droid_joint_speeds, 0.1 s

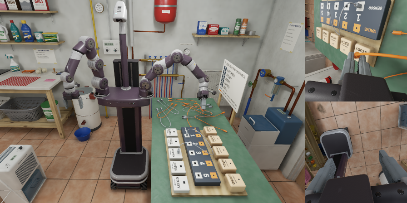R joints 31 5 1 135 0 39 -31, 284 -323 195, 0 0 -100, 0 -100 0, 94. L joints 82 36 6 93 -127 -59 -29, 271 607 190, 69 -9 -72, -73 0 -69, 12. Torso joints 771. Base. Camera 1330 242 823, -88 0 -48, -1 100 1

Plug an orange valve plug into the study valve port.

[0.00, 0.00, 0.00, 0.00, 0.00, 0.00, 0.00, 0.00, -0.14, 0.26, -0.19, -0.36, -0.20, -0.11, 1.48, 1.00, 0.000, 0.000, 0.000, 0.00]
